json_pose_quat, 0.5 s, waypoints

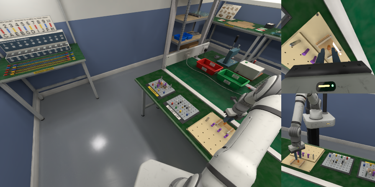R 607 -283 822, -1 1 -100, 33 -94 -1, 23. Base. Camera 1 175 1551, 66 22 -72, 31 -95 0
{"arm": {"position": [0.607, -0.283, 0.822], "rotation": [0.004, -0.986, -0.166, 0.004], "gripper": 0.023}, "base": [0.000, 0.000, 0.000]}

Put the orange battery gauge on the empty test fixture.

{"arm": {"position": [0.607, -0.287, 0.794], "rotation": [0.002, -0.986, -0.166, 0.004]}}
